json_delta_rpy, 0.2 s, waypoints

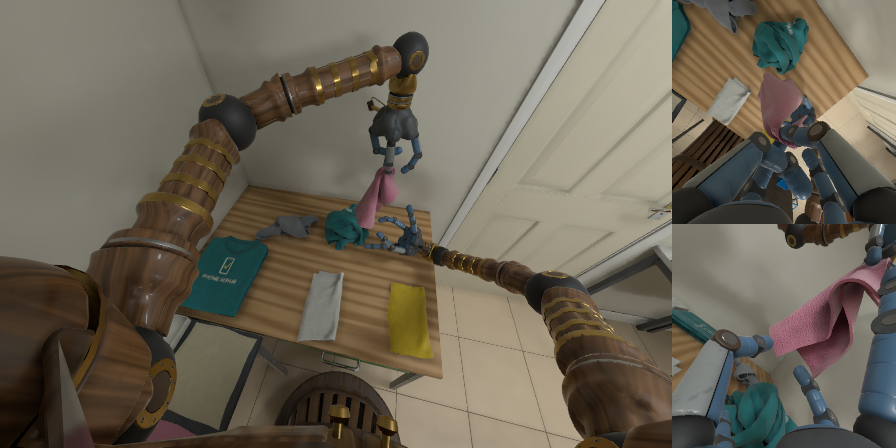R 696 -59 1000, 4 91 41, 100 -4 0, 50, tips 0 -35 179, 146 0 157, 0 35 179, -145 0 158. L 733 -33 1257, 0 0 -100, 100 -5 0, 4, tips 0 7 177, -26 0 114, -9 -17 179, -55 0 179. Base. Head 11 49. Camera 116 13 1672, 64 12 -76, 18 -98 0

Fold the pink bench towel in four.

{"right": {"position": {"x": 0.0, "y": 18.2, "z": 8.0}, "rotation": {"roll": -0.3, "pitch": -0.2, "yaw": 0.1}, "grip": 0.26, "thumb": {"thumb_x": 0.0, "thumb_y": -0.1, "thumb_z": 0.0}, "index": {"index_x": 0.9, "index_y": 0.0, "index_z": -0.4}, "middle": {"middle_x": 0.0, "middle_y": 0.3, "middle_z": 0.1}, "ring": {"ring_x": -0.8, "ring_y": 0.0, "ring_z": -0.8}}, "left": {"position": {"x": 0.2, "y": 0.3, "z": 0.1}, "rotation": {"roll": 0.0, "pitch": 0.0, "yaw": 0.4}, "grip": 0.00, "thumb": {"thumb_x": 0.0, "thumb_y": -6.1, "thumb_z": -3.6}, "index": {"index_x": 0.1, "index_y": 0.0, "index_z": 0.0}, "middle": {"middle_x": 9.0, "middle_y": 11.2, "middle_z": -5.6}, "ring": {"ring_x": -0.3, "ring_y": 0.0, "ring_z": -0.1}}, "base": {"forward": 0.3, "left": 0.0, "turn_left": 0.0}}
